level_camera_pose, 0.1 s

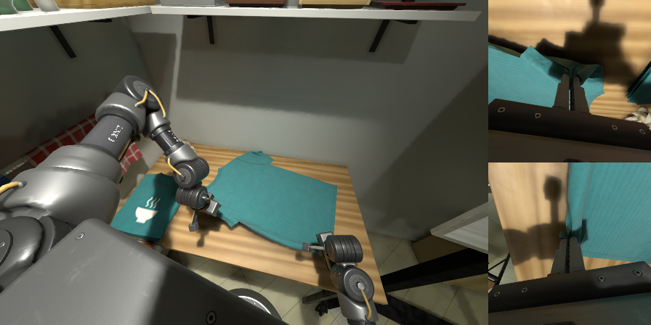R 309 712 198, 10 97 23, -13 -22 97, 3. L -135 630 331, 12 96 26, -92 1 40, 4. Base. Head 23 46. Camera 776, 0 72 70, 100 0 0
R577678299510597523487478597003 L466658333512596526408501540004 B500500500 E500500

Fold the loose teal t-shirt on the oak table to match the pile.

R577679297511597524473480594000 L465660329512596526408500540006 E499500
